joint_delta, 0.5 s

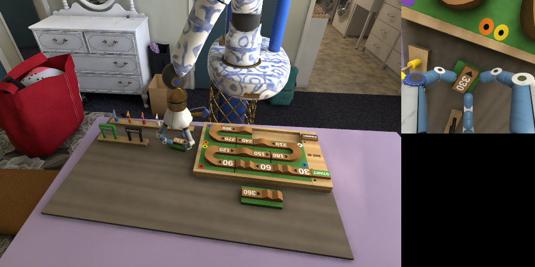R joints 9 48 -27 116 48 27 -56, 406 -212 28, 0 0 -100, 96 -28 0, 46, tips 0 -31 133, 26 15 132, -26 16 132. Torso joints 576. Base. Camera 1018 -97 594, -76 -5 -65, -7 100 0

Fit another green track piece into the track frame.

R508509510497506491494477t500510500i492495500m508495500 B500500500
